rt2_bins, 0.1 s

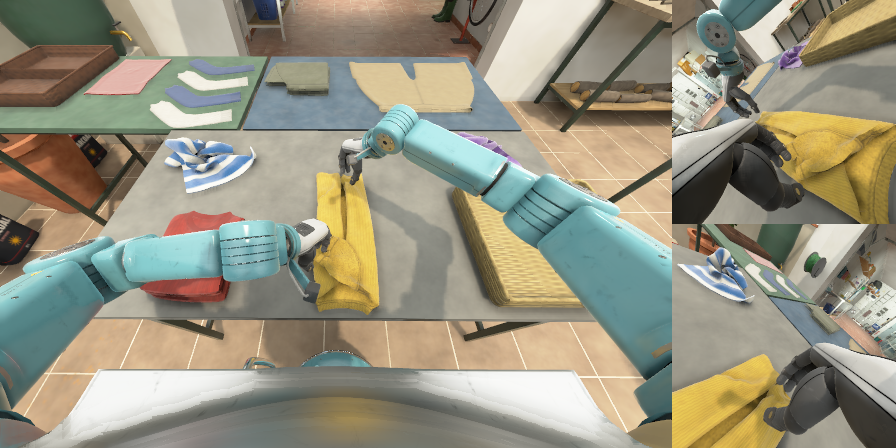R 613 -35 885, -5 11 -99, 92 39 0, 35, tips 15 22 124, 21 72 125, 4 72 126. L 361 45 886, -1 -1 -100, -89 45 0, 35, tips 16 -22 124, 21 -72 125, 4 -73 125. Base. Head 0 56. Camera 147 0 1331, 56 0 -83, 0 -100 0

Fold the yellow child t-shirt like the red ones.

0 112 123 128 127 127 134 160 128 128 128 128 128 128 128 128 128 126 129 127 127 128 123 207 128 129 128 128 128 128 128 128 128 128 128 128 128 128
